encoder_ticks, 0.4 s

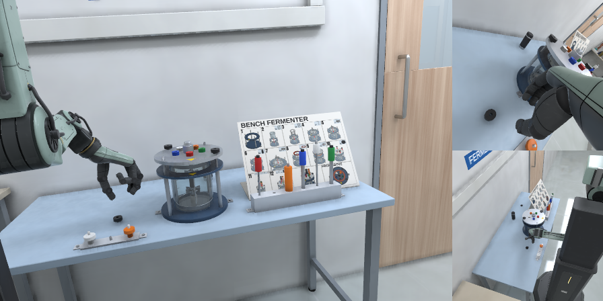R joints -97 -11 103 -35 -78 70, 142 379 118, 1 0 -100, 87 50 0, 42, tips 19 25 148, 31 87 150, 8 87 150, -13 49 79. Torso joints 824. Base. Camera 321 -535 439, 17 95 -24, 98 -20 -8
945,1926,3217,1652,1158,2844,42,19,25,148,31,87,150,8,87,150,-13,49,79,824,0,0,2048

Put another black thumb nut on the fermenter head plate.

894,1998,3054,1634,1206,2942,43,19,25,148,30,87,150,8,87,150,-13,49,79,824,0,0,2048
